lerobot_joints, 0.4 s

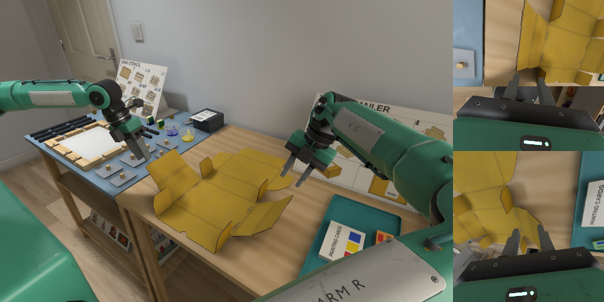R joints 113 39 -113 82 -51 81 -145, 638 -207 151, -17 31 -94, -1 -95 -31, 36. L joints 114 64 -102 125 106 -71 62, 478 219 152, 13 -33 -94, 1 -94 33, 36. Torso joints 477. Base. Camera 118 -372 562, 68 50 -53, 58 -81 -2
{"right_j1.pos": 112.9, "right_j2.pos": 39.1, "right_j3.pos": -113.0, "right_j4.pos": 82.3, "right_j5.pos": -51.0, "right_j6.pos": 81.2, "right_j7.pos": -144.8, "right_grip.pos": 33, "left_j1.pos": 113.8, "left_j2.pos": 63.7, "left_j3.pos": -101.8, "left_j4.pos": 125.4, "left_j5.pos": 106.4, "left_j6.pos": -71.2, "left_j7.pos": 62.2, "left_grip.pos": 33, "t1.pos": 476.9, "forward.pos": 0.0, "left.pos": 0.0, "turn_left.pos": 0.0}

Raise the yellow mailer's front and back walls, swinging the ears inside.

{"right_j1.pos": 105.4, "right_j2.pos": 14.7, "right_j3.pos": -116.5, "right_j4.pos": 56.2, "right_j5.pos": -49.9, "right_j6.pos": 94.9, "right_j7.pos": -146.1, "right_grip.pos": 33, "left_j1.pos": 114.8, "left_j2.pos": 45.1, "left_j3.pos": -106.6, "left_j4.pos": 137.9, "left_j5.pos": 85.8, "left_j6.pos": -72.9, "left_j7.pos": 95.1, "left_grip.pos": 33, "t1.pos": 476.5, "forward.pos": 0.0, "left.pos": 0.0, "turn_left.pos": 0.0}
